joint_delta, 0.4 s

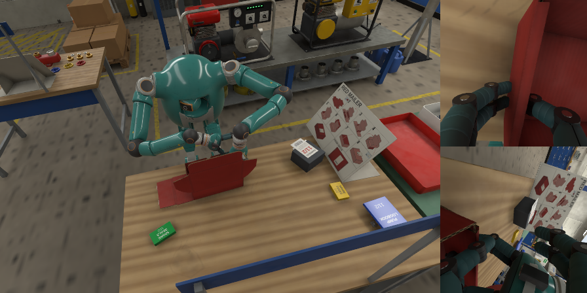R joints 74 35 -50 113 60 -42 -19, 456 154 921, 19 90 -40, -29 44 85, 53, tips 0 -34 145, 12 36 146, -12 36 146. L joints 96 61 -70 102 -91 80 -17, 514 138 843, 3 -12 -99, 17 -98 12, 4, tips 0 11 143, 12 -9 145, -12 -11 146. Torso joints 407. Base. Camera 1245 -23 1812, -67 8 -73, 20 98 -8

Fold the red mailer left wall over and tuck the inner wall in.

R487498490489497515485507t500493501i500500500m500501500 L499501501499501498499496t500480489i500512496m500514494 B500500500
